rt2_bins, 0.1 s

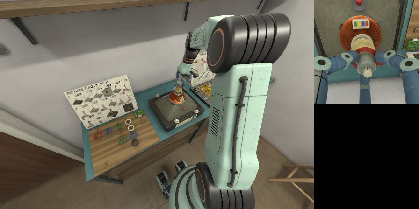R 456 -213 291, 1 13 -99, 49 86 12, 32, tips 0 -24 147, 19 13 147, -24 10 148. Base. Camera 42 174 739, 56 -29 -77, -46 -89 0

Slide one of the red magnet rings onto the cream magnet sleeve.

0 128 128 126 122 128 128 224 128 128 128 128 128 128 128 128 128 128 128 128
